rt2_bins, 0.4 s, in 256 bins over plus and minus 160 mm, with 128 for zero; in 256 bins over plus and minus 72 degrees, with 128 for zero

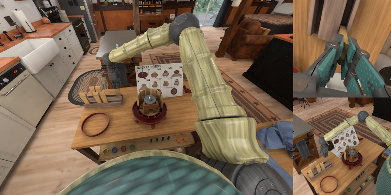R 832 -11 151, 0 1 -100, 97 -25 0, 8. Base. Camera 126 -27 704, 65 -23 -72, -33 -94 0

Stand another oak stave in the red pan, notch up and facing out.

0 128 128 147 128 128 128 254 128 128 128
